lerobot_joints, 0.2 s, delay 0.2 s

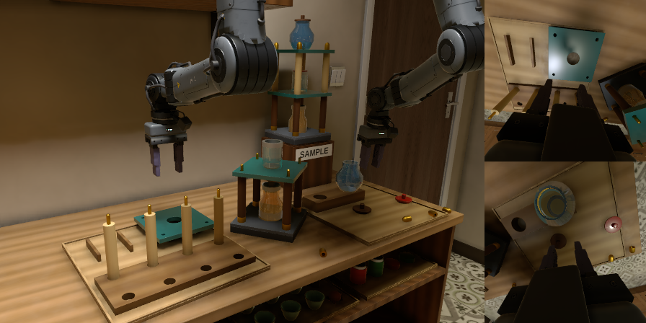R joints -30 -3 28 101 -29 -62 14, 216 -376 957, 12 -2 -99, -21 -98 -1, 36. L joints -11 -1 -2 96 12 -84 -11, 360 239 999, 0 -1 -100, -2 -100 1, 50. Torso joints 768. Base. Camera -561 603 1292, 81 -52 -27, -54 -84 1
{"right_j1.pos": -30.3, "right_j2.pos": -3.4, "right_j3.pos": 27.8, "right_j4.pos": 101.1, "right_j5.pos": -29.4, "right_j6.pos": -62.4, "right_j7.pos": 14.1, "right_grip.pos": 39, "left_j1.pos": -11.3, "left_j2.pos": -1.1, "left_j3.pos": -2.3, "left_j4.pos": 95.9, "left_j5.pos": 11.9, "left_j6.pos": -84.4, "left_j7.pos": -11.0, "left_grip.pos": 53, "t1.pos": 768.3, "forward.pos": 0.0, "left.pos": 0.0, "turn_left.pos": 0.0}

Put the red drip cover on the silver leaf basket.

{"right_j1.pos": -19.7, "right_j2.pos": 2.0, "right_j3.pos": 41.5, "right_j4.pos": 81.3, "right_j5.pos": -32.5, "right_j6.pos": -61.5, "right_j7.pos": 17.2, "right_grip.pos": 39, "left_j1.pos": -11.3, "left_j2.pos": -1.1, "left_j3.pos": -2.3, "left_j4.pos": 95.9, "left_j5.pos": 11.9, "left_j6.pos": -84.4, "left_j7.pos": -11.0, "left_grip.pos": 53, "t1.pos": 768.3, "forward.pos": 0.0, "left.pos": -0.2, "turn_left.pos": 0.0}
